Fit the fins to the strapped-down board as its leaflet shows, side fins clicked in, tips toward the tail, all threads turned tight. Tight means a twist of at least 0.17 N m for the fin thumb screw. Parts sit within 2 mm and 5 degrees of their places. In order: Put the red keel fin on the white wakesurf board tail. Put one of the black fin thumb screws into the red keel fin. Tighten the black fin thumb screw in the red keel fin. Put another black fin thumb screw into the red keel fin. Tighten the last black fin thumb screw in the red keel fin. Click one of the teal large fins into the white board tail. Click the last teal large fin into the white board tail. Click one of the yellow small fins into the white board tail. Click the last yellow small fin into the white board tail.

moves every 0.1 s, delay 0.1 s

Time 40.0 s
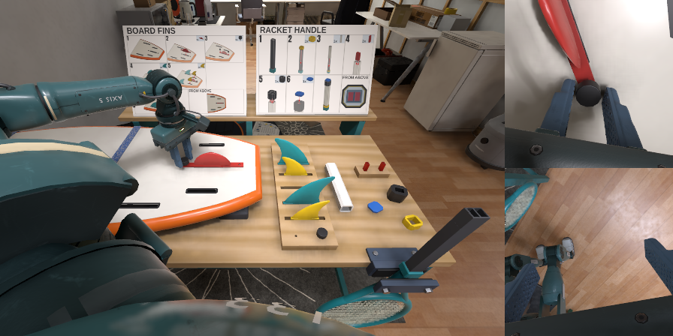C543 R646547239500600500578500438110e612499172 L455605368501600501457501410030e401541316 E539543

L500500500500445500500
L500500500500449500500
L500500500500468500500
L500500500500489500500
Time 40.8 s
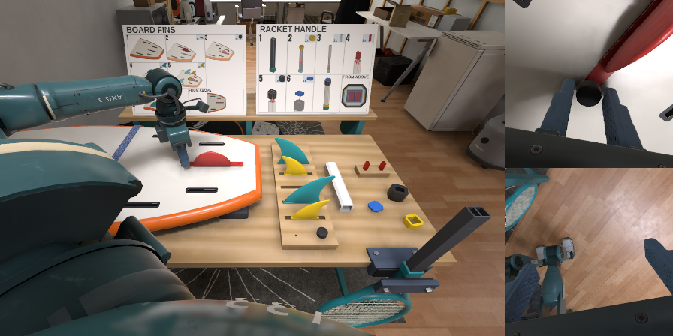C543 R646546239500600500578500438110e612499173 L455604368501600501545501411030e401541316 E539543

hold
hold
L500500500500513500500
L500500500500535500500
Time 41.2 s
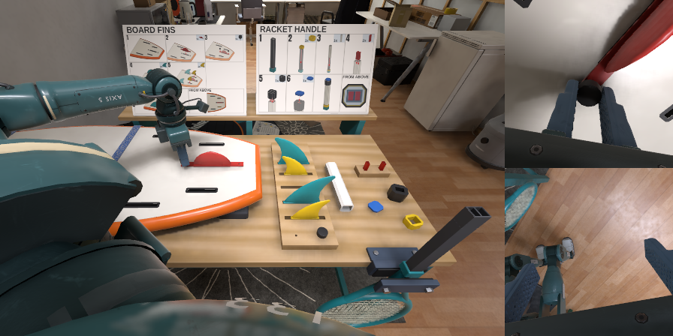C543 R646546239500600500578500438110e612499173 L455604368501600501543501410023e401541316 E539543

L500500500499549500500
L500500500499554500500
L500500500499555500500
L500500500499555500500
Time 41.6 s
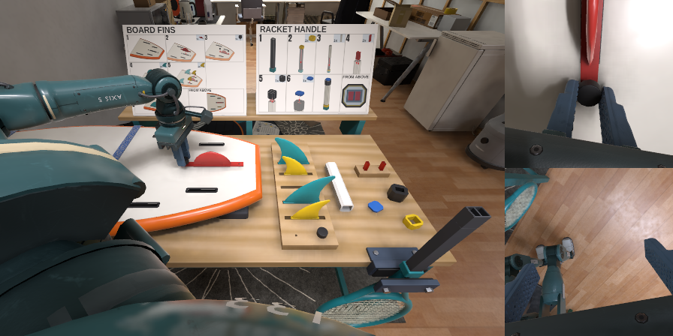C543 R646546239500600500578500438110e612499173 L455604368501600501462502408023e401540316 E539543

L500500500499555501500
L500500500499554501500
L500500500499555501500
L500500500500555501500
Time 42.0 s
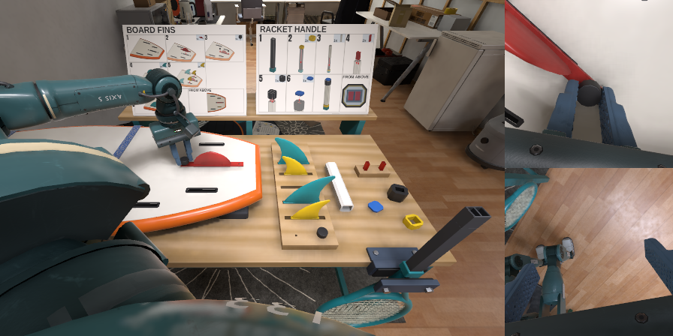C543 R646546239500600500578500438110e612499173 L455604368501600501410501456023e401540316 E539543

L500500500500555501500
L500500500500555501500
L500500500500555501500
L500500500500555501500
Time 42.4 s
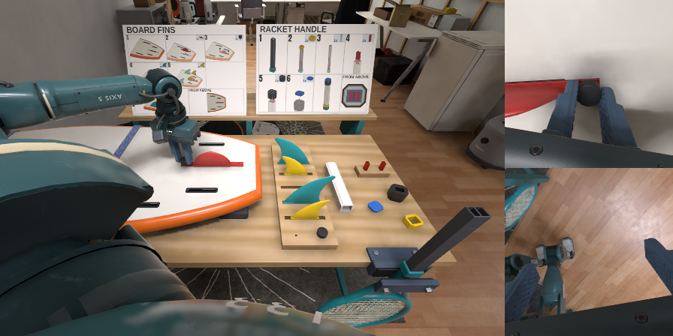C543 R646546239500600500578500438110e612499173 L455604368501600501407501538023e401540316 E539543

L499500500500555501500e500503501
L499500500500555501500
L499500500500554501500
L499500500500555501500
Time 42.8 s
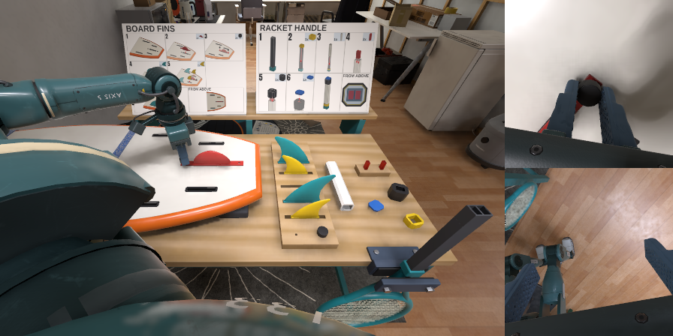C543 R646546239500600500578500438110e612498173 L455604368501600501476499597023e401539316 E539543

L499500500500555501500
L499500500500555501500
L499500500500554500500
L499500500500555500500
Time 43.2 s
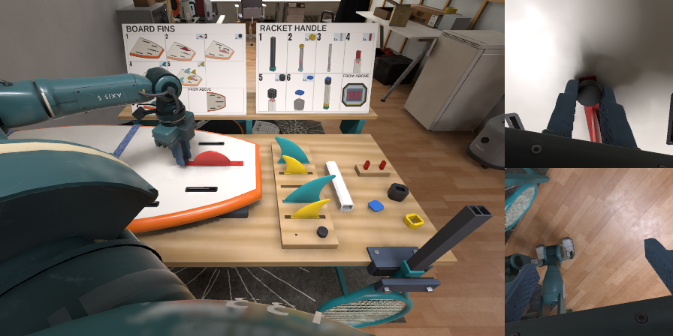C543 R646546239500600500578500438110e612498173 L455604368501600501546499589023e401539316 E539543

L499501500500555501500
L499501501500555501500
L500501501500555501500
L500501501500555501500
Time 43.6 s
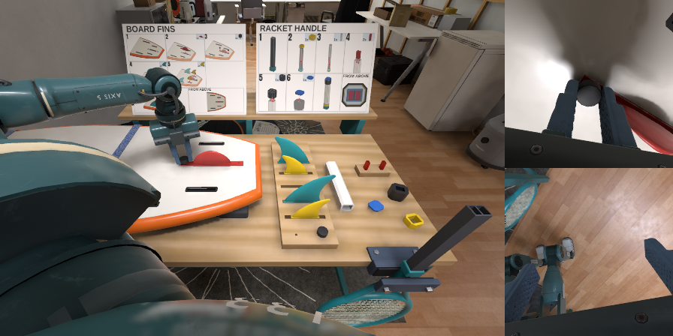C543 R646546239500600500578500438110e612498173 L455604368501600501597499525023e401539316 E539543

L500501501500555501500
Re501500500 L500501501500554501500e500504500
L500501501500542501500
L500501501500522501500
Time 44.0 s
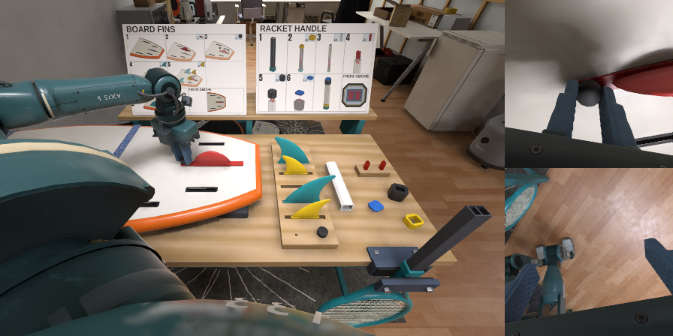C543 R646546239500600500578500438110e612499173 L455604368501600501586499449023e401540316 E539543

hold
hold
L500501500500500500510
L500501500500500500507
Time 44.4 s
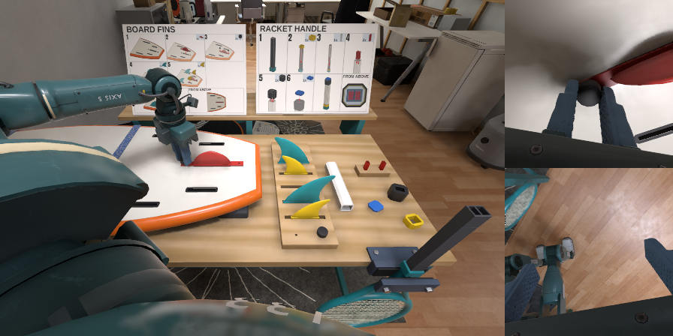C543 R646546239500600500578500438110e612499173 L455604368501600501579500439023e401540316 E539543

hold
hold
L500499500501496500500
L500500500501478500500
